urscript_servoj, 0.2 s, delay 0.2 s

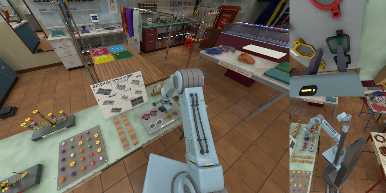R joints -21 49 -2 99 -6 37 52, 567 181 25, 0 0 -100, 71 70 0, 40. Torso joints 550. Base. Head 15 46. Camera 18 205 713, 67 18 -72, 26 -97 0
servoj([-0.3707, 0.8612, -0.0418, 1.7197, -0.1044, 0.6499, 0.9131])
rq_move(112)
set_torso([0.550])
set_base([0.000, 0.000, 0.0000])
set_head([0.2584, 0.8019])

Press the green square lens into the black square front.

servoj([-0.3677, 0.8762, -0.0405, 1.7224, -0.0987, 0.6310, 0.9145])
set_base([0.000, 0.000, -0.0002])
set_head([0.2556, 0.8021])
